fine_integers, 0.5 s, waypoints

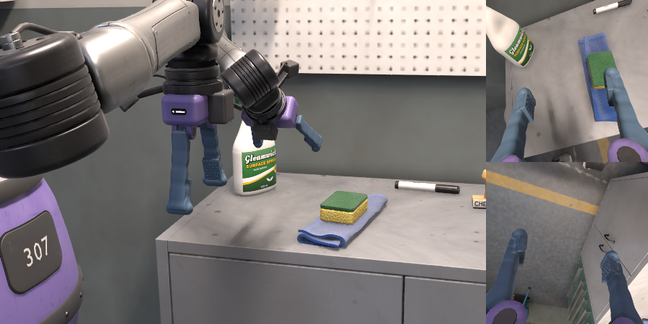R 373 50 221, 0 0 -100, 0 100 0, 100. L 360 503 176, 6 76 -64, 100 -8 0, 94. Camera 709 -754 485, -31 91 -26, 95 32 -3
37331,4964,22077,15,31415,5,10000,35984,50293,17601,-17787,-16463,-8309,9393

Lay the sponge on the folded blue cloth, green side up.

done
